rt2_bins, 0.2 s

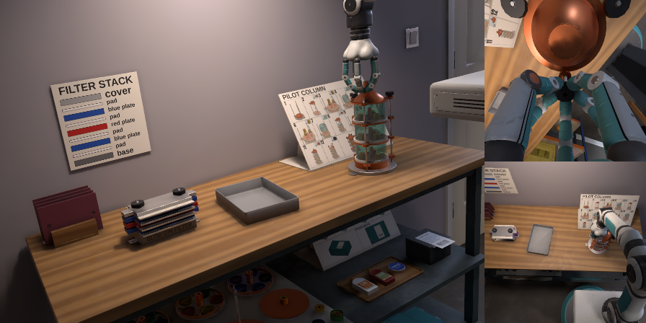R 513 77 286, -1 0 -100, -92 40 0, 20, tips 0 -18 145, 17 -6 144, 11 15 146, -10 14 145, -17 -6 145. Base. Camera -537 1117 515, 84 -46 -28, -51 -85 -12

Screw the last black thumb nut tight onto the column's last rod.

0 128 128 121 128 128 128 247 128 128 128 128 128 128 128 128 128 128 128 128 127 128 128 128 128 128
